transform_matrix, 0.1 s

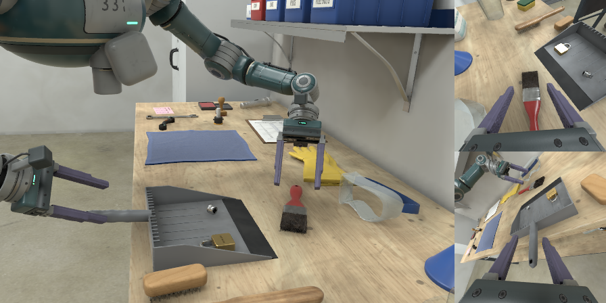R 160 -86 92, 20 85 -49, 47 -53 -71, 51. L 387 237 78, 25 -63 -74, -93 -37 0, 71. Camera 680 -494 399, -51 80 -32, 84 55 3
right matrix: 0.860 0.467 0.203 0.160 0.086 -0.527 0.845 -0.086 0.502 -0.710 -0.494 0.092; gripper: 0.051
left matrix: 0.273 -0.928 0.253 0.387 -0.685 -0.372 -0.626 0.237 0.675 -0.003 -0.738 0.078; gripper: 0.071

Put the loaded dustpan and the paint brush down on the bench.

right matrix: 0.860 0.468 0.203 0.157 0.086 -0.524 0.847 -0.099 0.503 -0.711 -0.491 0.105
left matrix: 0.272 -0.929 0.252 0.387 -0.681 -0.371 -0.631 0.237 0.679 0.000 -0.734 0.098
